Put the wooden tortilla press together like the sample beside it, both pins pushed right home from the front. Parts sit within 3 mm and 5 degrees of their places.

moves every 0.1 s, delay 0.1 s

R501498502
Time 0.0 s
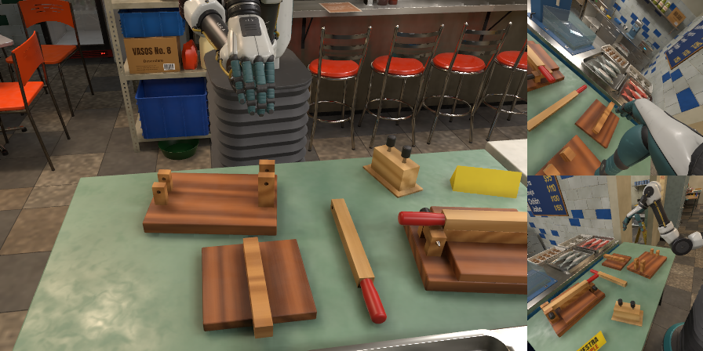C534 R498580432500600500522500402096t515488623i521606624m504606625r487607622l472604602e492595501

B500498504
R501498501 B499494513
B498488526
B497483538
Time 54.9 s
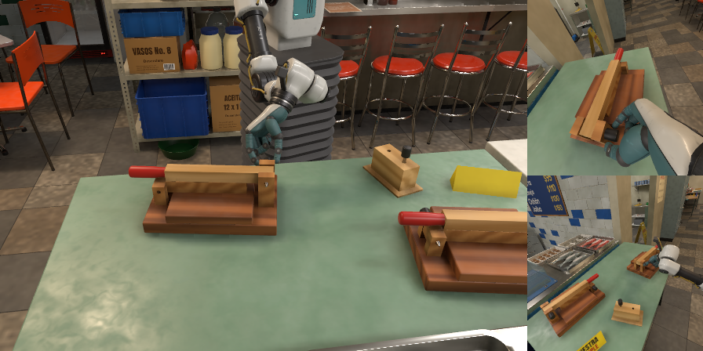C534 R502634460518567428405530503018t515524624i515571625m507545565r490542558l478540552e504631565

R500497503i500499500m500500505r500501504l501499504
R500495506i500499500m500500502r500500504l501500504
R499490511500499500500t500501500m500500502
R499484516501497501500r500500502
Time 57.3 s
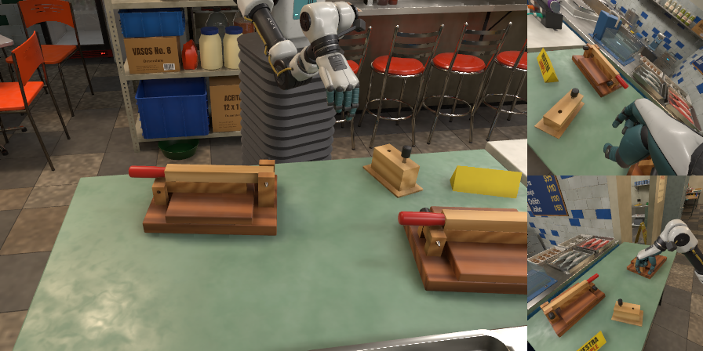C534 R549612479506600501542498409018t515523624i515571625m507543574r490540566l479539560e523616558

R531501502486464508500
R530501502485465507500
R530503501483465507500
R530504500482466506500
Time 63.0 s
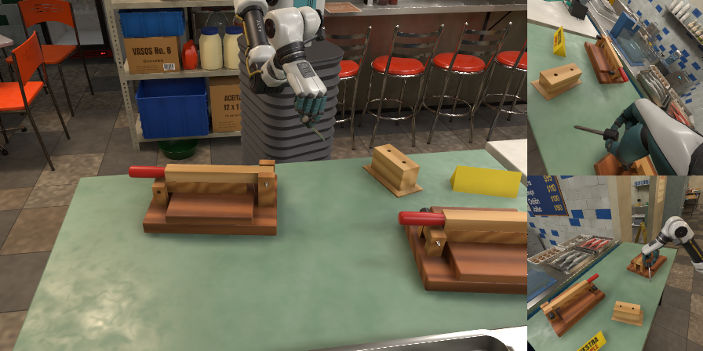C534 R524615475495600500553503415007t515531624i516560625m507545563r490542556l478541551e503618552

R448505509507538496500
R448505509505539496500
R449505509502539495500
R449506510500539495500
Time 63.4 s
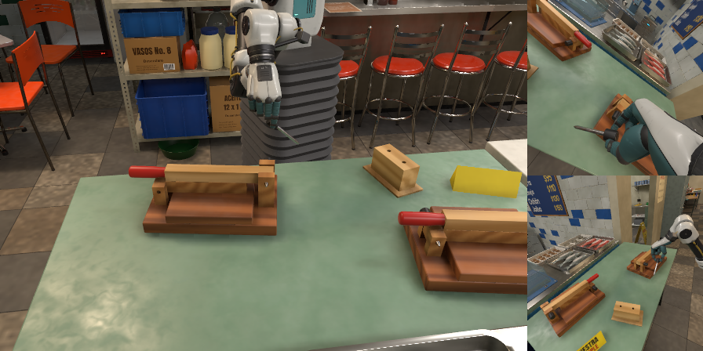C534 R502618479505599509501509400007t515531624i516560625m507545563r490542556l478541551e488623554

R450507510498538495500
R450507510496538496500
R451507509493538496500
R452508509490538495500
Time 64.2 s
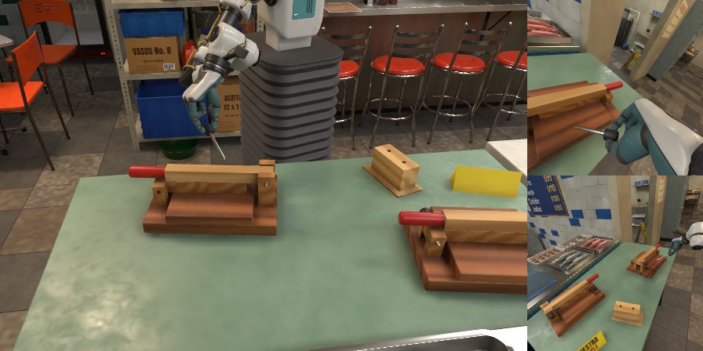C534 R462626486515595472414498450007t515531624i516560625m507545563r490542556l478541551e449626572

R463513510478531494500
R467516510476528494500
R474519508478523494500
R481521504482518495500
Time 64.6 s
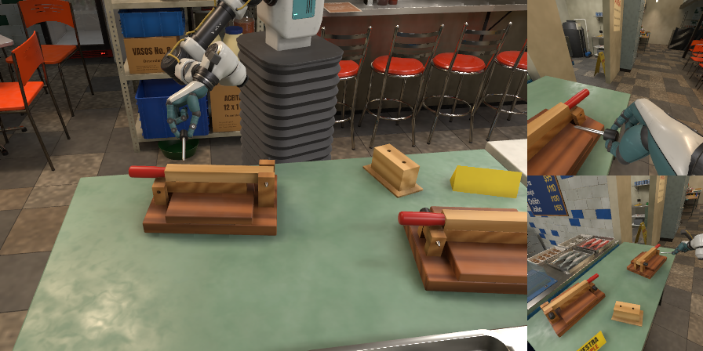C534 R447632489503580440401496490007t515531624i516560625m507545563r490542556l478541551e433621585

R489521500488511497500
R495519496494506499500
R499513494498502500500
R501506494
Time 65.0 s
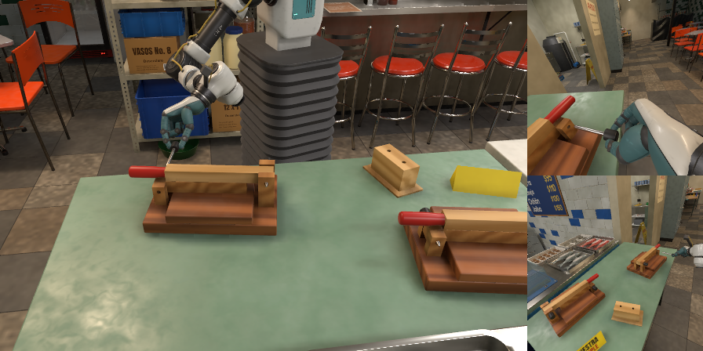C534 R442640488497570429400500504007t515531624i516560625m507545563r490542556l478541551e435626591

R501501496
hold
R501498501499500500500
Rt506537482i507465481r500501500
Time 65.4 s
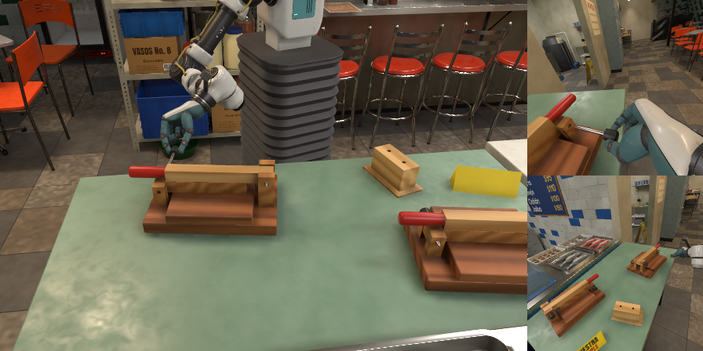C534 R442642486497570428400500504007t515531624i516560625m507545563r490542556l478541551e438628591

hold
hold
hold
R501499500
hold
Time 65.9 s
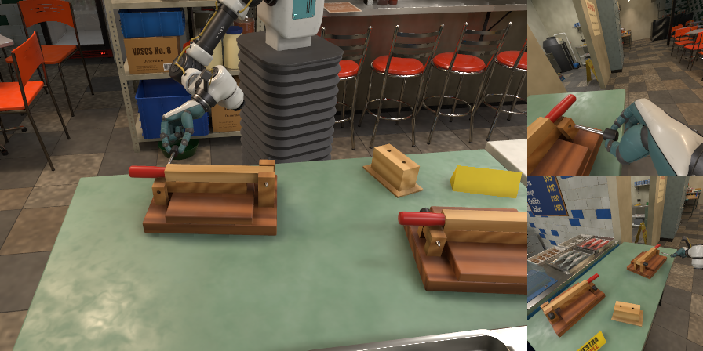C534 R442642486497569428400500504007t516531624i516560625m507545563r490543556l478541551e438628591

hold
R501498500
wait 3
R501498500500499500500
R502498498499499499500
R501499496499499499500
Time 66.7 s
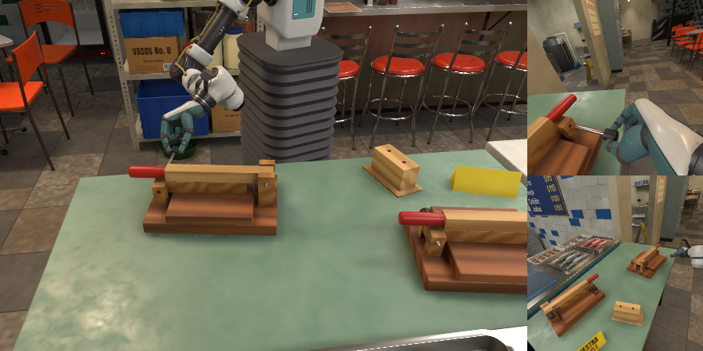C534 R442642486497569428400500504007t516531624i516560625m507545563r490543556l478541551e438628591

R501499495499499500500
R501498496
R501498496
R501498495
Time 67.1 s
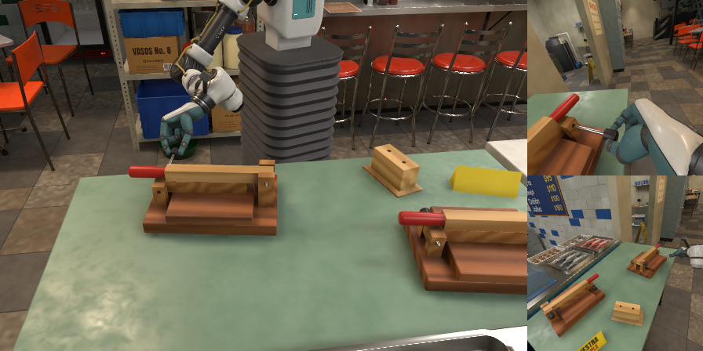C534 R442642484498569427400500503007t516531624i516560625m507545563r490543556l478541551e439629590

R501498495
R501498496
R501498497
hold
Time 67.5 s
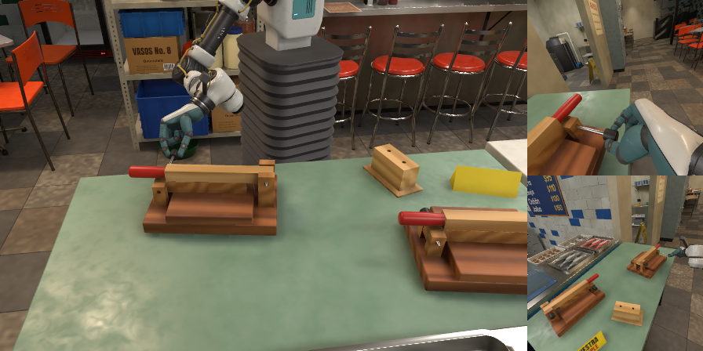C534 R442642482498569427400500503007t516531624i516560625m507545563r490543556l478541551e440629588

hold
hold
R500498499
R500498496
R500498491
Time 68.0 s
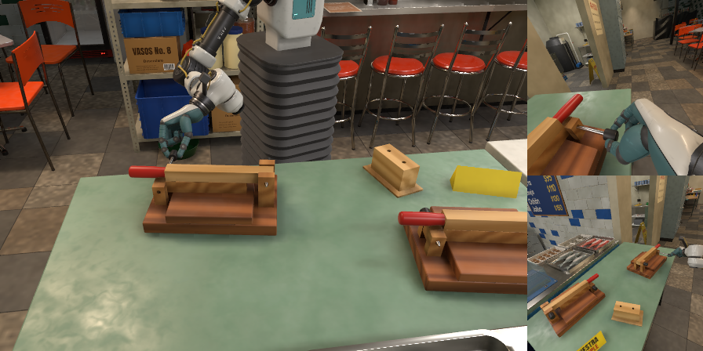C534 R442642481498569427400500503007t516531624i516560625m507545563r490543556l478541551e441630588

R501498487
R501498483
R500498482
R500498480
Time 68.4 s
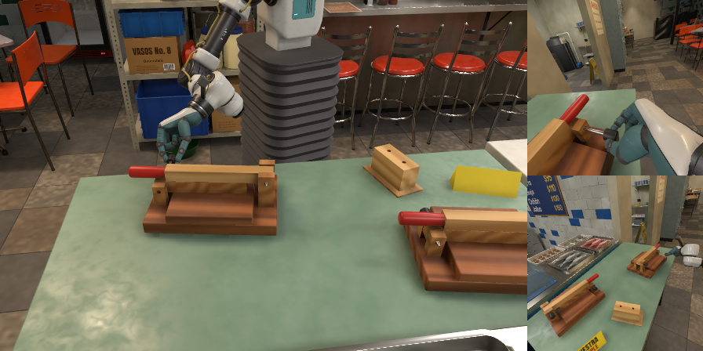C534 R442642475498569427400500503007t516531624i516560625m507545563r490543556l478541551e445631584

R500498480
R501498481
R501498484
R501497487
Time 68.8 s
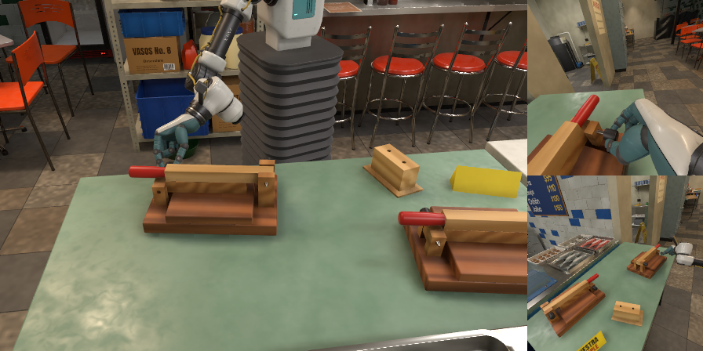C534 R441642466498569427400500503007t516531624i516561625m507545563r490543556l478541551e452631577

R501498491
R501498495
R501498498
hold
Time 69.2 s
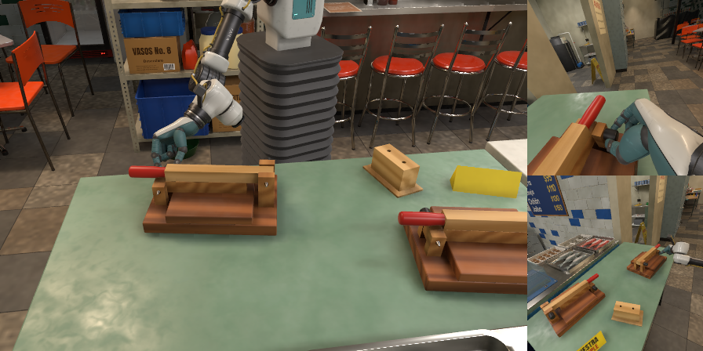C534 R441642463498569427400500503007t516531624i516561625m507545563r490543556l478541551e455631574

R501497500
hold
R501498500
hold
Rt502520493i503480493
Rt500499500i500499500
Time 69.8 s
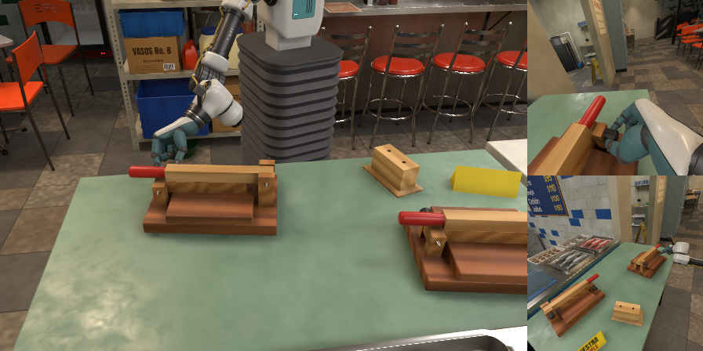C534 R441642463498569427400500503007t516531624i516561625m507545563r490543556l478541551e456631574

Rt500498500i500502500
Rt500496500i500503500
Rt500490500i500509499m500500502r500499502l500499501
Rt500489500i500512499m500497504r500497503l500499504
